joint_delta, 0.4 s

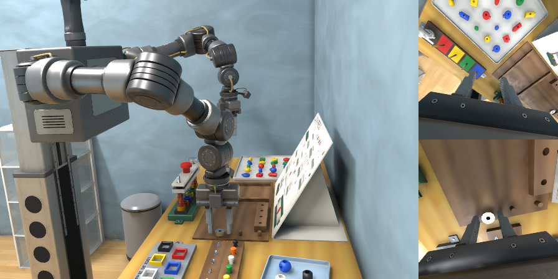R joints 93 24 -125 96 -56 -1 -109, 518 -221 21, 0 0 -100, 100 -1 0, 40. L joints 109 38 -115 112 -72 9 11, 493 278 181, 0 0 -100, 49 -87 0, 54. Torso joints 719. Base. Camera 687 -1191 502, -18 96 -23, 98 17 -6

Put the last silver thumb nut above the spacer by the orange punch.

R483503513487495494486500 L498500502499499499499500 T501 B500500500
